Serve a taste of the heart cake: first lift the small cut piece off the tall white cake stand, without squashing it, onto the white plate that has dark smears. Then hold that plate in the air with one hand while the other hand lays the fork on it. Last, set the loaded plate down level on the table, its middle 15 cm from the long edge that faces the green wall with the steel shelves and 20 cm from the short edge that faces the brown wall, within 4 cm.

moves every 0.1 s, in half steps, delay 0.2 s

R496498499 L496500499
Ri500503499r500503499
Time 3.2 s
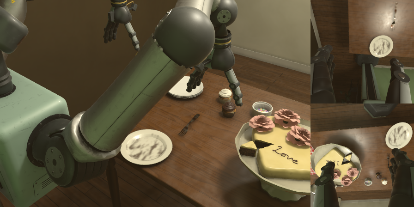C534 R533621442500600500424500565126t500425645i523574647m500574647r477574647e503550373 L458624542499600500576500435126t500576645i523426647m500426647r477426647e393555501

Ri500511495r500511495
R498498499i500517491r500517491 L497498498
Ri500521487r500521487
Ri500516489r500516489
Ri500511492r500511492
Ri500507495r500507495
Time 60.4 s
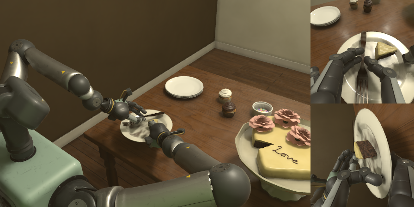C534 R483695496465534587514594470002t500522597i523541647m500541647r477541647e528636368 L472695512571562535537510407002t500512646i523495645m500492646r477397628e363623526

L498508499
L498508499
L498508499
L498508499
L498508499
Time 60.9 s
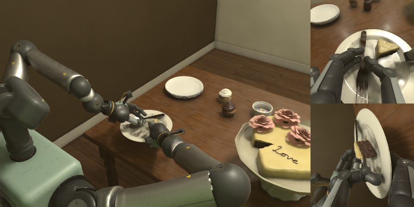C534 R483695496465534587514594469002t500521598i523541647m500542647r477541647e528636368 L472698512571562534537510407002t500512646i523495645m500492646r477397628e364625527

hold
L498500499m500498502
hold
Lm500498501
hold
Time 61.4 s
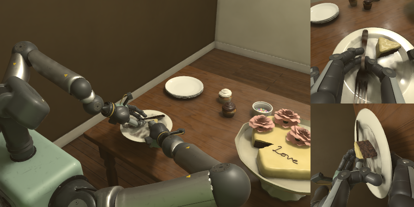C534 R483695496465534587514594470002t500522598i523542647m500542647r477541647e528636368 L472699512571562534537510407000t500509645i523495645m500494646r477397628e365625527

Lt500503500i500495502m500495501
Lt500513500i500492501m500493500
Lm500493500
Lt500512500i500492500m500493500
Li500491501m500491501
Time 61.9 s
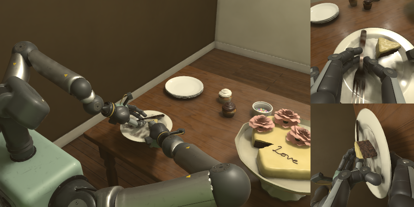C534 R483695496465534587514594469003t500521598i523542647m500542647r477541647e528636368 L472699512571562534537510407011t500516645i523489646m500488646r477397628e365625527

Li500490501
hold
Lm500498500
Li500498500
hold
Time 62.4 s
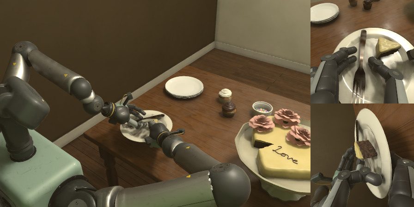C534 R483695496465534587514594469002t500522598i523542647m500542647r477541647e528636368 L472699512571562534537510407027t500523645i523478647m500479647r477397628e365625527

hold
L498482499
L497466498
L494454498
L490450503
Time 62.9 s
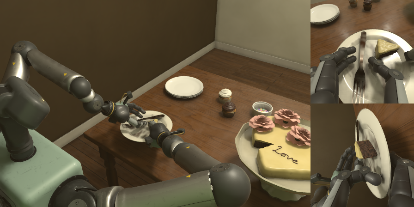C534 R483695496465534587514594469003t500521599i523542647m500542647r477541647e528636368 L472695512571562534537510407027t500523645i523477647m500479647r477397628e364624526

L469452514
L445456526
L425462536e396516502
L416472542e387528500
L412476544e385542496
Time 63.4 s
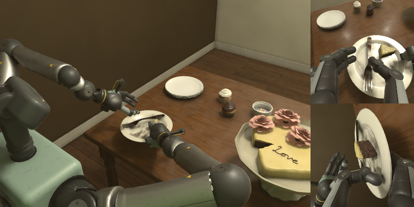C534 R483695496465534587514594469002t500522598i523542647m500542647r477541647e528636368 L462684517571562534537510407027t500523645i523477647m500479647r477397628e346623525

L413478542
L422480536
L433480532
L449484524
L465490516
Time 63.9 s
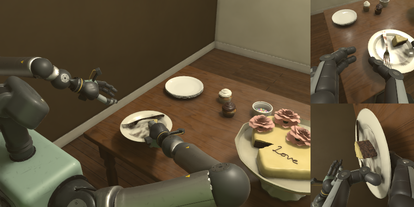C534 R483695496465534587514594469003t500521599i523542647m500542647r477541647e528636368 L440678528571561534536509407027t500523645i523477647m500479647r477397628e317637522

L484494505
L494496501
hold
hold
R489504512
R478514526
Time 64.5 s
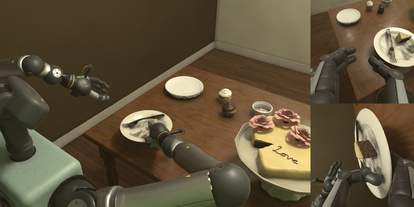C534 R483695496465534587514594469002t500522598i523542647m500542647r477541647e528636368 L435677530571562534536509407027t500523645i523477647m500479647r477397628e312640521

R468522539500500500500
R465526546
R465526546498500499500
R468524539494500498500
R477522528491500496500
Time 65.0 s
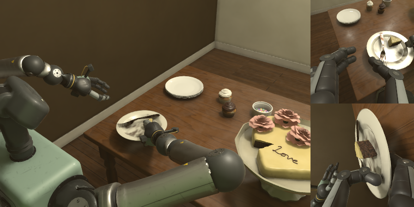C534 R476701506465535587515594469003t500521598i523542647m500542647r477541647e527635386 L435677530571562534536509407027t500523645i523477647m500479647r477397628e312640521

R486520519486500495500
R493516510485502494500
R498510503488500493500
R500502500494500498500
hold
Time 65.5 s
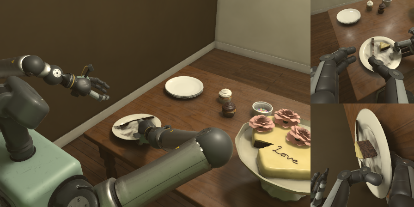C534 R471707512467546582519589458002t500522598i523542647m500542647r477542647e523630397 L435677530571562534536509407027t500523645i523477647m500479647r477397628e312640521

R498496496500500500500
hold
hold
hold
hold
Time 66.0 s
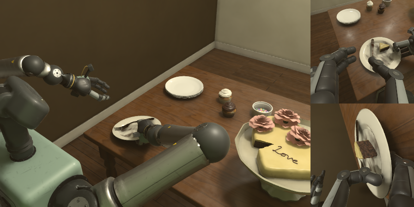C534 R471707512468549581520587456003t500521598i523541647m500542647r477541647e522630397 L435677530571562534536509407027t500523645i523477647m500479647r477397628e312640521

R502498497
hold
R501496496
hold
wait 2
Rt500499508i500507500m500507500r500507500
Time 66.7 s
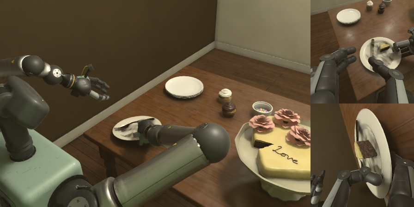C534 R471707512468549581520587456002t500522598i523541647m500542647r477541647e522630397 L435677530571562534536509407027t500523645i523477647m500479647r477397628e312640521

hold
Rt500499508i500507500m500507500r500507500
Rt500500504i500507499m500507500r500507499
Rt500501498i500507499m500507499r500507499
Rt500501498i500506499r500504500
Rt500500498i500501500m500503499r500499500
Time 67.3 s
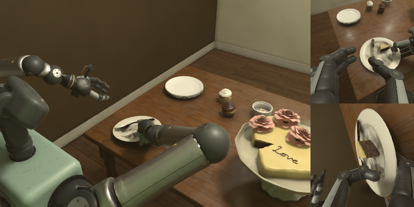C534 R471707512467548582519588456013t500521606i523552646m500552647r477552646e523630396 L435677530571562534536509407027t500523645i523477647m500479647r477397628e312640521

R500500497498500499500t500500498i500498501m500500499r500497501
Ri500496501m500498500r500495501
Ri500495501m500497500r500494501
Ri500495501m500497501r500494500
Rt500501501r500496500
Ri500497500m500499501r500498499
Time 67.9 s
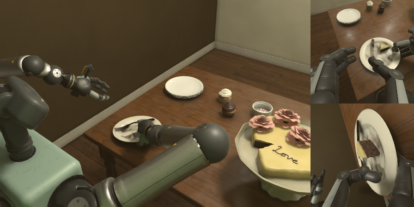C534 R471707512468549581520587456011t500522603i523550647m500550646r477549647e522630397 L435677530571562534536509407027t500523645i523477647m500479647r477397628e312640521

hold
R501496496494500498500e497496500
R503496492488500496500e493486500
R504494491484502495500e491482498
R505494486479502494500e491482498
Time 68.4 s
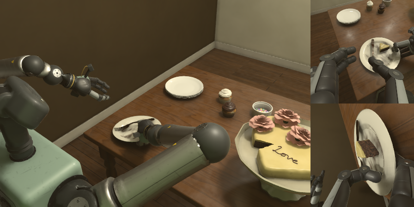C534 R472707512468551580521586453009t500522604i523548647m500549647r477548647e522628396 L435677530571562534536509407027t500523645i523477647m500479647r477397628e312640521

R507494480484500495500e495486494
R508496476489500494500t500499499i500504499m500501499r500503500
R510500470492500497500i500505499m500502499
R511498468494500498500t500499500i500505499m500502499
R514498465t500500501m500501499r500502501
